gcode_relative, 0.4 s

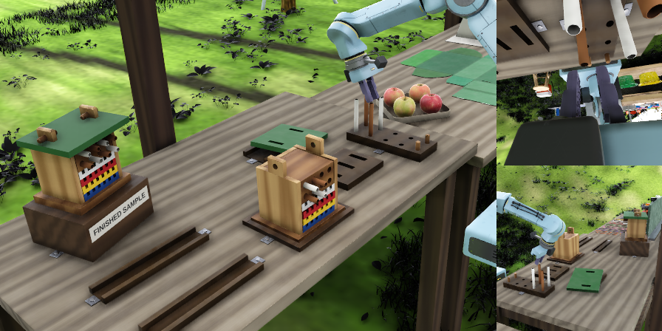R 560 47 145, -43 0 -90, 1 -100 -1, 19. Base. Camera -295 1334 771, 64 -60 -47, -71 -70 -8

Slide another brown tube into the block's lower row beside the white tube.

G91 G1 X1.0 Y-0.8 Z-3.6
